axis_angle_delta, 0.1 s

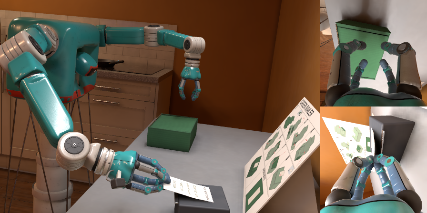R 514 -678 100, 95 16 -27, -31 68 -67, 0, tips 0 -6 124, 7 0 123, 0 7 123, -7 0 123. L 549 62 170, -1 1 -100, 66 75 1, 42, tips 0 28 123, 28 0 123, 0 -28 123, -28 0 123. Base. Camera 548 -1447 433, -7 98 -21, 99 9 9

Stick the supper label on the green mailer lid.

right position: -0.3 0.0 3.2; rotation: 0.27 -0.96 -0.01 1.3; thumb: 0.0 1.2 -0.7; index: -1.4 -0.2 -0.8; middle: -0.1 -1.4 -0.8; ring: 1.4 0.0 -0.9
left position: 0.0 0.0 0.0; gripper: 4.2; thumb: 0.0 0.0 0.0; index: 0.0 0.0 0.0; middle: 0.0 0.0 0.0; ring: 0.1 0.0 0.0
base: 0.0 0.0 0.0
